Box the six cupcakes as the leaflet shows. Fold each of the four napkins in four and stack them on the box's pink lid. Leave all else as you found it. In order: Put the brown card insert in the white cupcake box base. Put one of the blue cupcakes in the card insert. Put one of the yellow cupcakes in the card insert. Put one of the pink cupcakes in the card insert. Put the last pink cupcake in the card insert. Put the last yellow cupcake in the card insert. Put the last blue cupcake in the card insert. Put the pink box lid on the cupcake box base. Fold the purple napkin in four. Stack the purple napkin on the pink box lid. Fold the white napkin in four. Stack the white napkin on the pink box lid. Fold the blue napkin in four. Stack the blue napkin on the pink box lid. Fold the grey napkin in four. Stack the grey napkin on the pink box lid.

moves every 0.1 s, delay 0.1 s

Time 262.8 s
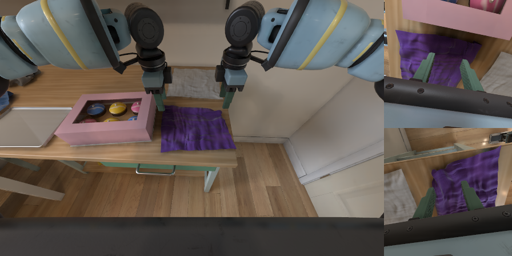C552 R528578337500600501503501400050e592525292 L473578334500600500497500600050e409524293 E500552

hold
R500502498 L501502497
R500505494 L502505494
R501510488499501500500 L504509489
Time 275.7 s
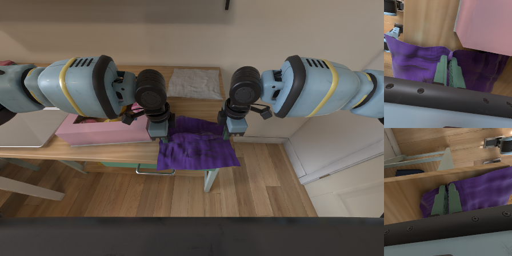C552 R532603316500600500505500400002e603538289 L475602313500600501497499600006e402535293 E500552

hold
L499504500
R501504500
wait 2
R501501500 L499501500
R501496500 L499497500
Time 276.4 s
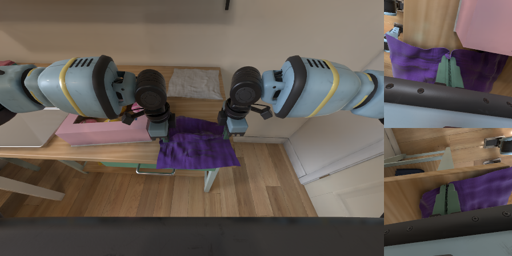C552 R532602316500600500505500400002e603538289 L475602313500600501497499600002e402535293 E500552

R500488499 L500489500
R500481498 L500480499
R500476498 L499475498
R500473498 L499473499499500500500
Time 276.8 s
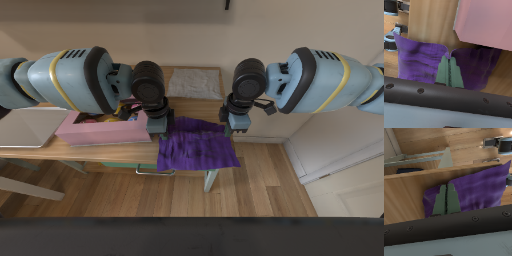C552 R532595316500600500505500400002e604534288 L475595312500600501497499600002e401532292 E500552

R500472496499501500500 L500472499
R500472495e501483497 L500472498e499483496
R501472494500501500500 L500472497500501500500
R500472493500502500500 L499472497
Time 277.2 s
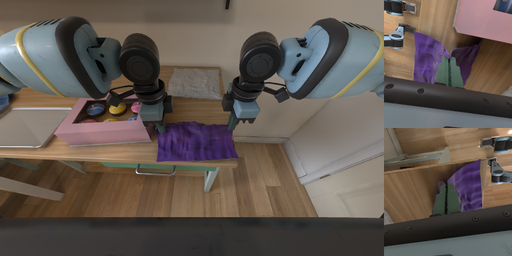C552 R532582313500600500504500400002e604527287 L475582311500600500498500600002e401524290 E500552

R500472494500502500500 L499472497500501500500
R500474494500502500500 L500474497499501500500
R500476494 L500476497499501500500
R500480494499501500500 L500479498
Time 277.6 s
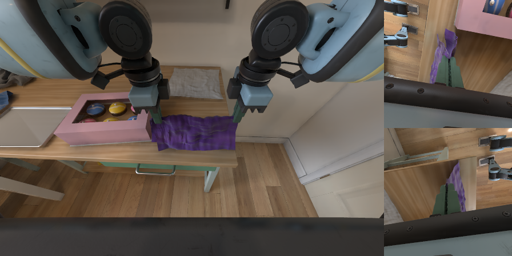C552 R532570311500600500501500400002e604522285 L475570310500600499499501600002e401520289 E500552

R500486496 L500486498
R500491498500501500500 L500492499e501491498
L500496500e501494499
hold
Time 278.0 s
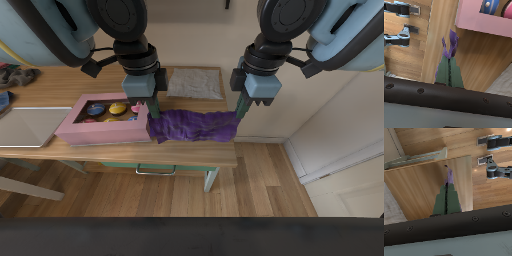C552 R532566310500600500500500400002e604520285 L475566310500600500499500600002e401517288 E500552

hold
R500500500
hold
hold
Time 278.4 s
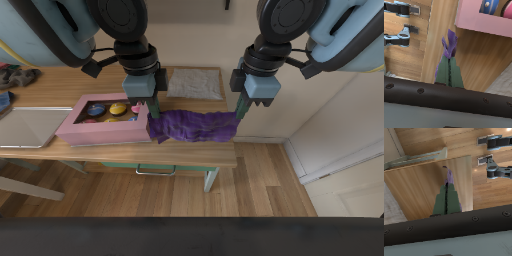C552 R532567310500600500500500400002e604520285 L475567310500600499499501600002e401518288 E500552

hold
hold
hold
R500471500 L500471500500501500500
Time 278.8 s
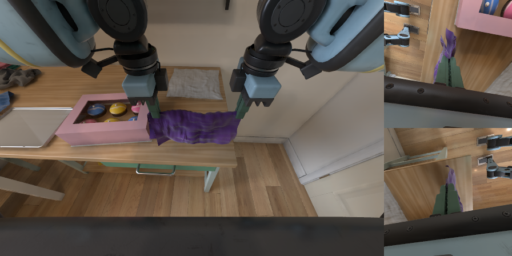C552 R532567310500600500500500400002e604520285 L475567310500600499499501600002e401518288 E500552

R500442500e492472494 L500442500
R500430499e489466492 L500430498e511467491
R500437498e487470493 L500437498e512470491
R500461499 L500461499e508481494
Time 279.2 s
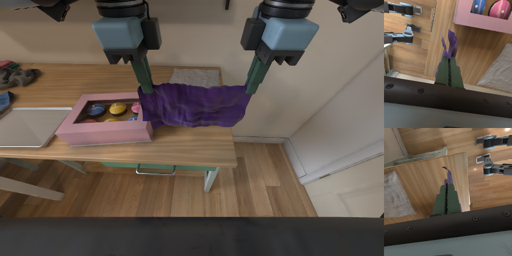C552 R532539310500600500499500400002e600507282 L475539310500600500500500600002e405505285 E500552

R500497501 L500497500
R500556503 L500556502
R500589502e515541510 L500589503e486540512
R500519501e503507501 L500519502e497506501
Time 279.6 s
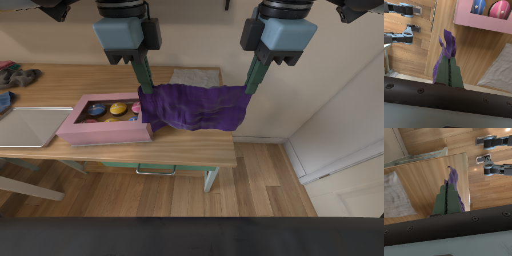C552 R532557310500600499500499400002e603516284 L474557310499600499500501600002e402514287 E500552

R500428499e488466492 L500428499e512467490
R499426494 L500426494e513467490
R500483496 L500483496
R500556504 L500556504
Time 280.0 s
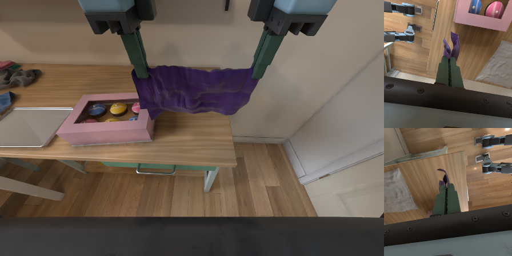C552 R532538310500600500500500400002e600507283 L475538310500600500500500600002e406505286 E500552

R500589505e515540509 L500589505e485540512
R500518501e503506501 L500519501e497506501
R500427498e488466492 L500427498e512466490
R500426494e487466492 L500426494e513467490
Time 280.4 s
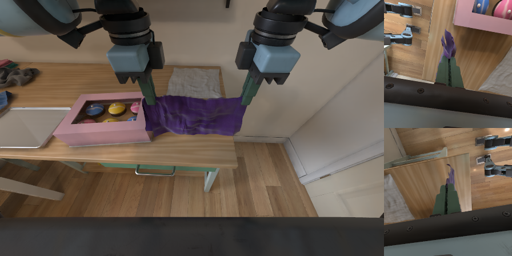C552 R532543310500600500499500400002e601509282 L475543310500600500500500600002e405507285 E500552

R500483497 L500483497e505492498
R500557505 L500557505e491525508
R501601505 L500601505e484545513
R500576500 L500576500
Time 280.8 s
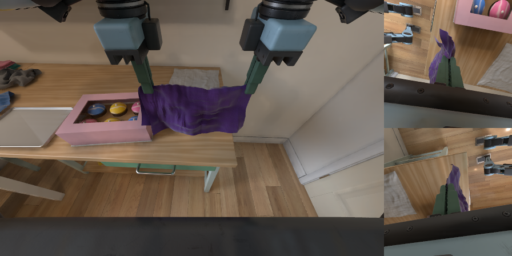C552 R532564309500600499500499400002e603516283 L474564309499600498500502600002e402514287 E500552

R500524497 L500524498
R500500497
hold
hold
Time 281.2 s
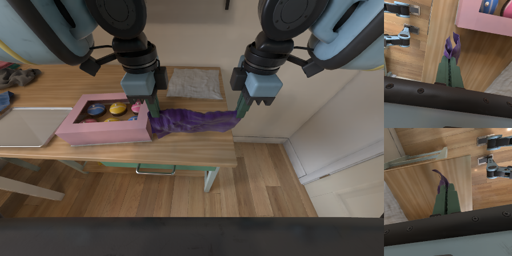C552 R532566310500600500500500400002e604520285 L475565310500600500500500600002e401517288 E500552

hold
hold
hold
hold
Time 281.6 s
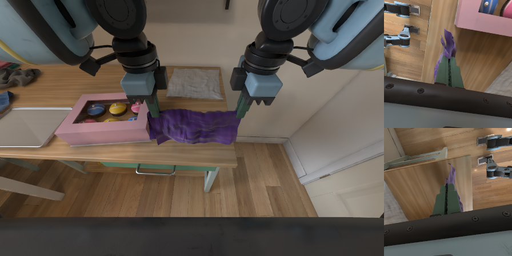C552 R532566310500600500500500400002e604520285 L475566310500600499500501600002e401517288 E500552

hold
hold
hold
hold
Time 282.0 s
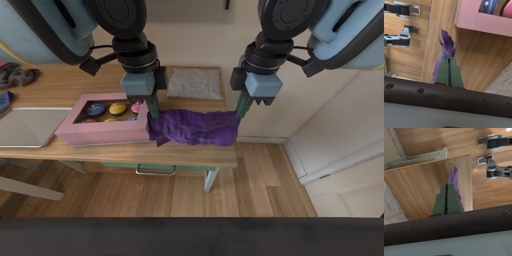C552 R532566310500600500500500400002e604519285 L475565310500600499500501600002e401517288 E500552

hold
hold
hold
hold
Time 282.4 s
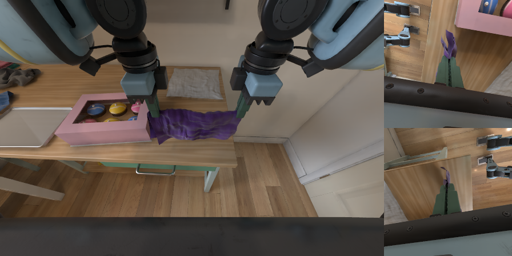C552 R532566310500600500500500400002e604519285 L475565310500600499500501600002e401517288 E500552

hold
hold
hold
hold
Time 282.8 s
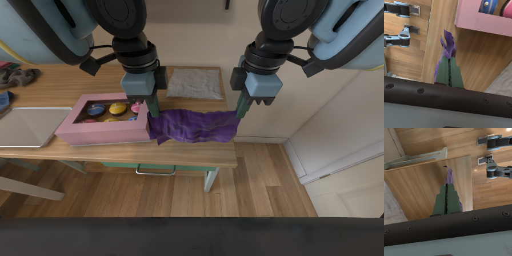C552 R532566310500600500500500400002e604519285 L475565310500600499500501600002e401517288 E500552

hold
hold
hold
hold
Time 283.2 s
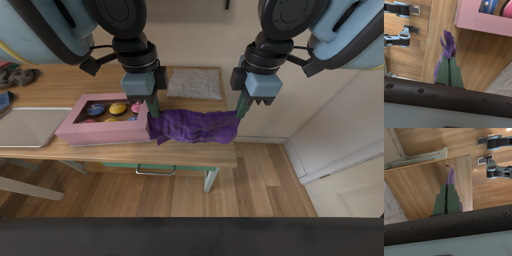C552 R532566310500600500500500400002e604519285 L475565310500600499500501600002e401517288 E500552

hold
hold
hold
hold
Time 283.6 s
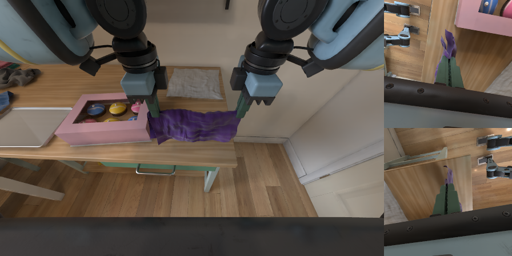C552 R532566310500600500500500400002e604519285 L475565310500600499500501600002e401517288 E500552

hold
hold
hold
hold
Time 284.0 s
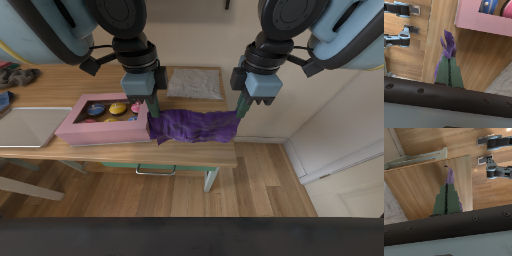C552 R532566310500600500500500400002e604519285 L475565310500600499500501600002e401517288 E500552

hold
hold
hold
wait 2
R500497500e500502502 L500497500e500503501
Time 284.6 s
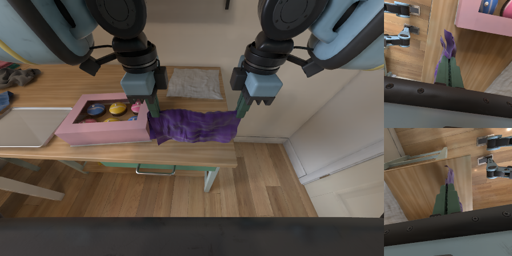C552 R532566310500600500500500400002e604519285 L475565310500600499500501600002e401517288 E500552

R500490500e499505503 L500491500e501507504
R500483500501500500500e498503504 L500484500e502505504
R500478500e497498503 L499478499501499500500e502499503
R500473500e496491501 L499472499e503492501
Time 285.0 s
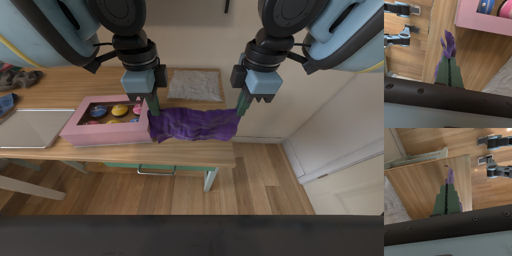C552 R532565312500600501500501400002e603526288 L475565312500600500500500600002e402525291 E500552

R500475500e496491500 L500475499e505490500
R500477500501500500500e497488499 L500478500e504488498
R500478500e497485497 L500478500e503486497
R500477499e497483496 L500477500e503485496
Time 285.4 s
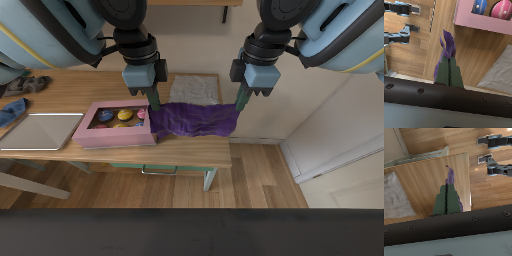C552 R532564316500600502500502400002e602533292 L475564316500600501499499600002e403531296 E500552

R500477499e497483495 L500477500501500500500e503484495
R500479500e497483494 L500479500e503483494
R500478500e496482493 L500478499e503483493
R500478500501500500500e496483492 L500479499e504483492
